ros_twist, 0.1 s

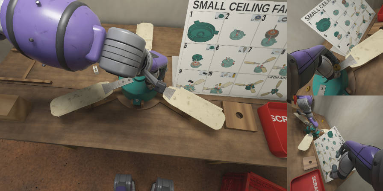R 364 -415 323, 0 -1 -100, 74 67 0, 16, tips 17 25 106, 17 69 108, 6 44 74, -10 40 66. L 417 -4 96, 0 0 -100, -87 49 0, 28, tips 15 -25 124, 24 -69 125, 6 -69 125, -10 -40 63. Base. Head 6 61. Camera 159 6 469, 48 5 -88, 10 -100 0

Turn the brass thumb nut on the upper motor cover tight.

right_twist: {linear: {x: 0.000, y: 0.000, z: 0.000}, angular: {x: 0.00, y: 0.00, z: 0.00}}
right_gripper: {position: 0.016}
right_thumb: {thumb_x: 0.000, thumb_y: 0.000, thumb_z: 0.000}
right_index: {index_x: 0.000, index_y: 0.000, index_z: 0.000}
right_middle: {middle_x: 0.000, middle_y: 0.000, middle_z: 0.000}
right_ring: {ring_x: 0.000, ring_y: 0.000, ring_z: 0.000}
left_twist: {linear: {x: 0.002, y: -0.003, z: 0.001}, angular: {x: -0.02, y: 0.02, z: 1.87}}
left_gripper: {position: 0.029}
left_thumb: {thumb_x: -0.002, thumb_y: 0.011, thumb_z: -0.001}
left_index: {index_x: 0.000, index_y: 0.000, index_z: 0.000}
left_middle: {middle_x: 0.000, middle_y: 0.000, middle_z: 0.000}
left_ring: {ring_x: 0.000, ring_y: 0.002, ring_z: 0.016}
cmd_vel: {linear: {x: 0.000, y: 0.000}, angular: {z: 0.00}}
head: {pan: 0.00, tilt: 0.00}
